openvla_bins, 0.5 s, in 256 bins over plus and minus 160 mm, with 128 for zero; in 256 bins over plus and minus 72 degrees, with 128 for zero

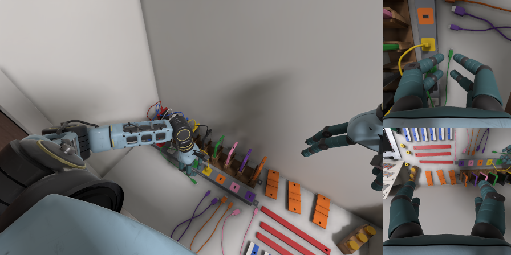R 319 71 386, 0 63 78, -82 -44 36, 112, tips 19 -66 131, 19 66 131, -19 66 131, -19 -66 131. L 7 164 733, 20 72 66, -57 64 -53, 16, tips 19 19 130, 19 -13 130, -19 -15 130, -19 14 130. Base. Camera 772, 0 -63 -78

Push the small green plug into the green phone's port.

128 128 128 128 128 128 255 128 128 128 128 128 128 128 128 128 128 128 128 120 146 132 104 151 85 49 128 129 129 128 123 129 128 124 129 128 132 129 128 128 128
